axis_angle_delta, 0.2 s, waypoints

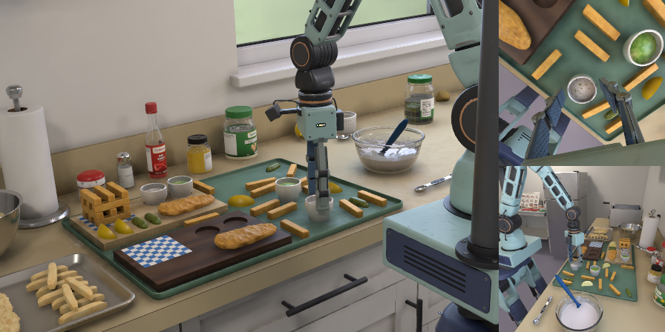R 394 69 58, 0 0 -100, 91 -42 0, 70. Base. Camera -625 803 541, 82 -47 -32, -51 -86 -6

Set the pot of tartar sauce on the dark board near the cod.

position: 0.0 -0.1 -1.1; rotation: 0.18 -0.98 0.04 0.1
